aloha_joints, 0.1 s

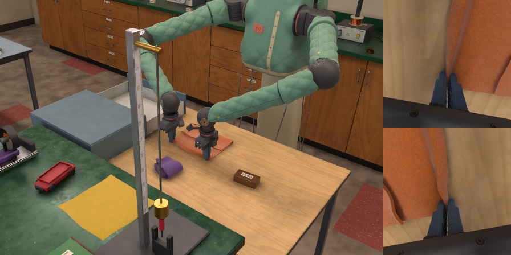R joints 72 36 -96 97 75 -77 -26, 748 -113 15, -5 0 -100, 100 -1 -5, 4. L joints 89 31 -119 97 87 -62 -24, 750 102 15, -5 0 -100, -100 1 5, 5. Torso joints 755. Base. Camera 1967 1014 1065, -66 -55 -51, -64 76 2
[1.545, 0.536, -2.070, 1.688, 1.522, -1.082, -0.418, 0.04, 1.260, 0.628, -1.671, 1.699, 1.315, -1.350, -0.445, 0.04, 0.755, 0.000, 0.000, 0.000]

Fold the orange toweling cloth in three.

[1.552, 0.535, -2.084, 1.697, 1.523, -1.073, -0.410, 0.04, 1.256, 0.632, -1.672, 1.710, 1.312, -1.346, -0.439, 0.03, 0.754, 0.000, 0.000, 0.000]
